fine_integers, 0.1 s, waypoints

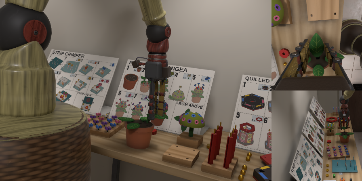R 515 18 131, 2 -5 -100, -92 -39 1, 39. Base. Camera -255 -707 412, 67 72 -19, 74 -66 8
51481,1825,13147,25861,-17191,666,3931,0,0,0

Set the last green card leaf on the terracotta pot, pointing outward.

51316,1873,12414,25919,-17074,1050,3924,22,5,-5
